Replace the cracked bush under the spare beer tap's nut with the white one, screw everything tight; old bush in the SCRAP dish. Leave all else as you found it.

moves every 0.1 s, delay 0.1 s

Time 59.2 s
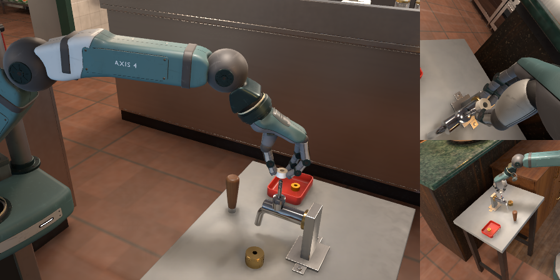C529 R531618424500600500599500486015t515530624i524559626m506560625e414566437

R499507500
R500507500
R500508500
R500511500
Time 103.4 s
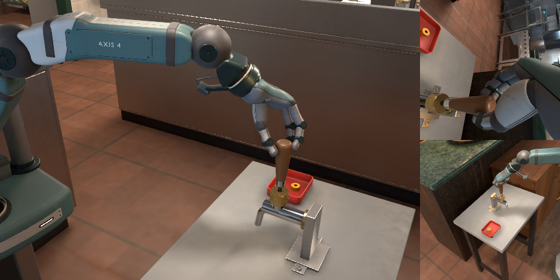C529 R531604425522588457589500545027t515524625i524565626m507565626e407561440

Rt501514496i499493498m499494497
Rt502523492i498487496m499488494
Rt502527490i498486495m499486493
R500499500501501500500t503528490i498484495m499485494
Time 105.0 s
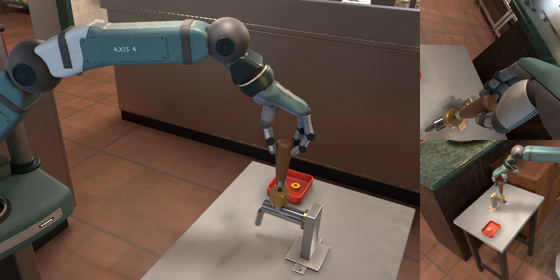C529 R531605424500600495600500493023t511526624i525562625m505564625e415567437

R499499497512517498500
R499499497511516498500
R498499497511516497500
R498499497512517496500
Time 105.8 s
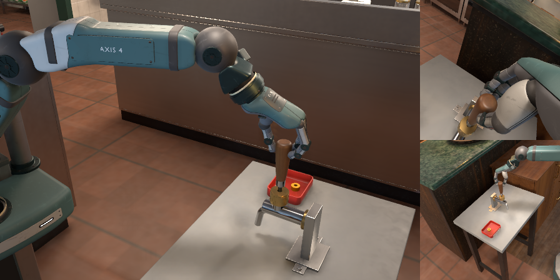C529 R531604424515596525586500450022t510526623i524563626m505565625e410563437

R497500497512515492500
R497501497511514492500t516528491i497484494m500485494
R497500497507509494500
hold
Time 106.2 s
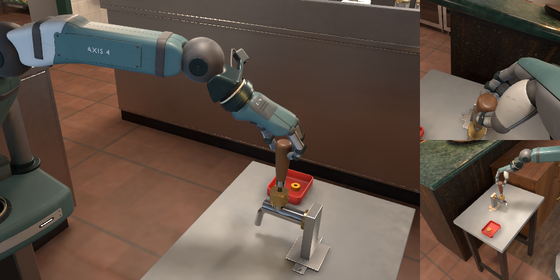C529 R531605424531589535575500434023t513526624i525563626m506565625e404559437

hold
Rt506527491i496484494
R499499500500500500500
hold
hold
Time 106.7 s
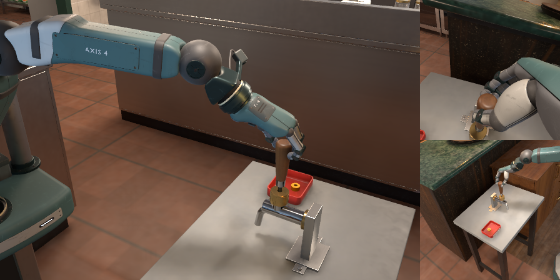C529 R531605424532588535575499433022t518527624i524563625m506565625e403558437

hold
R498499498500500501500t504523492i498487495m500486494
R498499497499499502500t502510497i499494498m500494498
Rt500499500i500501500m500501500
Rt499498500i500503500m500503500
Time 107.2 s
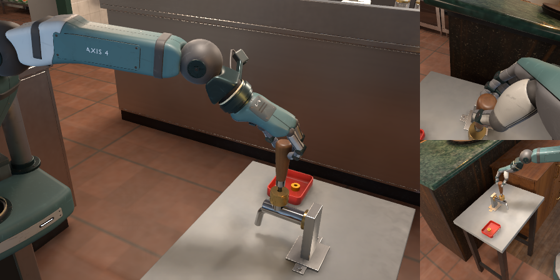C529 R531605424531589534575499434024t519526624i524563626m506565625e403559437

Rt499496500i499504500m500505500
Rt498488500i500515500m500514500
Rt497482499i500522499m500517500
R500495500497497501500t497488500i500516499m500512500
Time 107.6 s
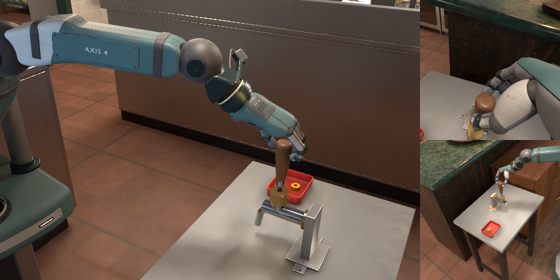C529 R530604423531589534575500434043t518517625i524574626m506576625e403559437

R500487501493492501500t498495500i500506500
R499478502488488499500
R496473502486487496500
R487471503486487494500i500499500
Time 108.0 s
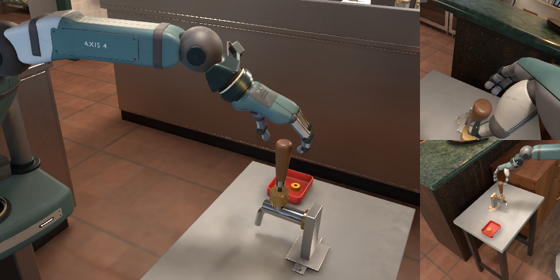C529 R530598424527592527582492444061t515509624i524585626m506584625e403559437

R475473505486488493500
R464476507485489492500
R458479507485489492500
R458482507486490495500
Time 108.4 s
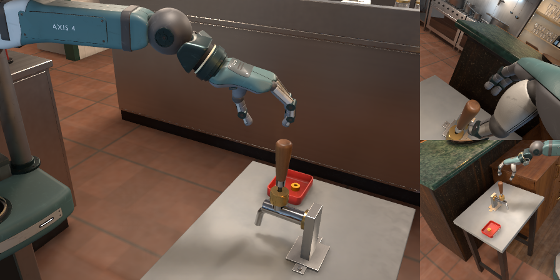C529 R519588425534593513588473461060t515509624i524584626m506584625e391553440

R464486507487491500500
R472489506488491503500
R479492504488491504500
R486495503491493504500
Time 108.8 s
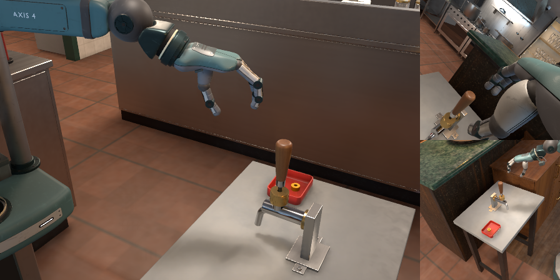C529 R506582427534594500592467479060t515509624i524584626m506584625e374548443

R494498502495496502500
hold
hold
hold
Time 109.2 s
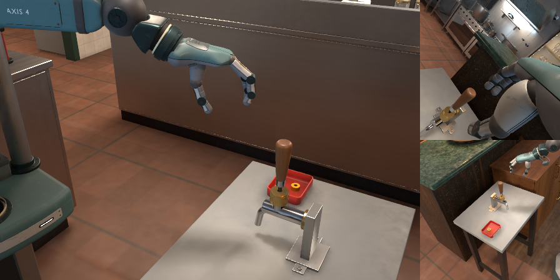C529 R503582428532595495594468486060t515509624i524584626m506584625e371548443

hold
hold
hold
hold
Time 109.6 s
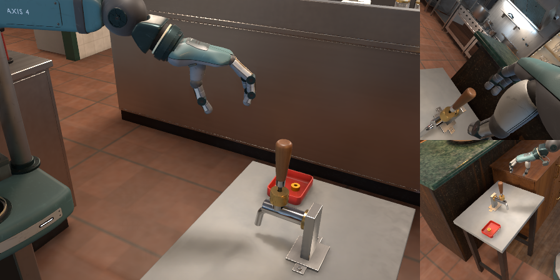C529 R503582428532595495594468486060t515509624i524584626m506584625e372548443

hold
hold
hold
hold
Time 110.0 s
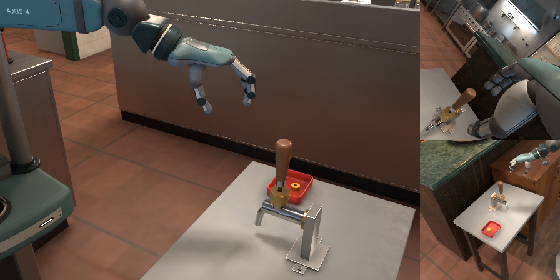C529 R503582428532595495594468486060t515509624i524584626m506584625e372548443

done
